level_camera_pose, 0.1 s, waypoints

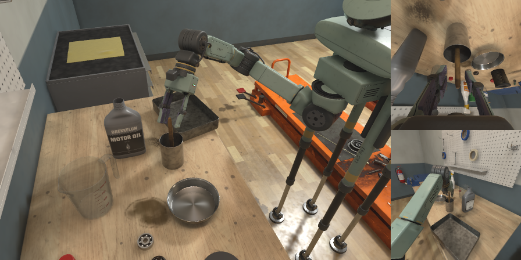R -76 498 644, -28 79 -55, 89 0 -46, 40. Camera 674, 0 64 77, 100 0 0
R481625411472579445589500454040

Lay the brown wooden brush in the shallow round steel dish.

R479628408471579446588500453040
